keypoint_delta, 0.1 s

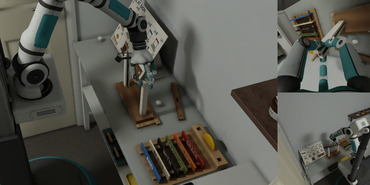R 69 1134 1264, 16 88 -46, 77 18 62, 58, tips 0 -18 146, 18 -5 146, 42 58 147, -14 17 148, -68 -22 147. Base. Camera 1360, 3 69 73, 100 -4 0

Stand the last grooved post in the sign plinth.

R499501500497500498504502503t500477499i596469476m480472500r491516499l459486485 B500500500
